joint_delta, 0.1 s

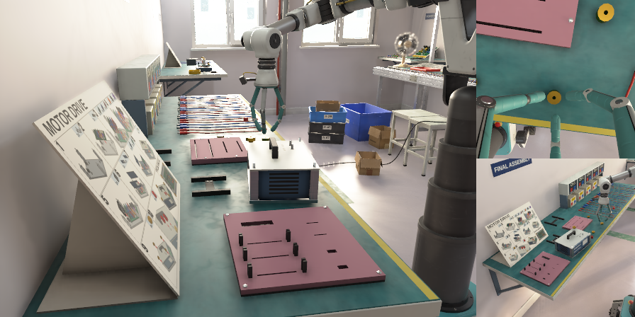R joints 66 78 -84 100 -99 73 -36, 428 -412 45, 1 0 -100, -50 -86 0, 37, tips 0 -25 199, 21 12 199, -22 12 199. Torso joints 420. Base. Camera 876 765 361, -27 -91 -32, -96 29 -1

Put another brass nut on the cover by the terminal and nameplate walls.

R490493496493495487496501t500501500i500500500m500500500 B500500500
